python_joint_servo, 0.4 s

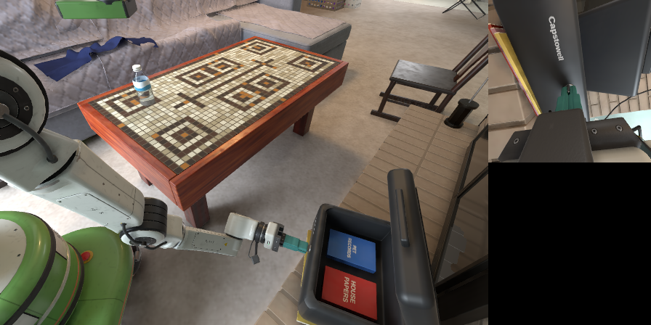R joints -61 10 56 38 -144 -57 58, 822 79 369, 91 -41 0, 0 0 100, 4. Torso joints 156. Camera 610 -238 1080, 5 70 -71, 100 -6 1
arm.servo_j([-1.070, 0.182, 0.980, 0.665, -2.511, -0.990, 1.017])
arm.gripper.move(0.004)
torso.move(0.156)

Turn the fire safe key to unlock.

arm.servo_j([-1.076, 0.179, 0.981, 0.671, -2.503, -0.988, 1.013])
arm.gripper.move(0.020)
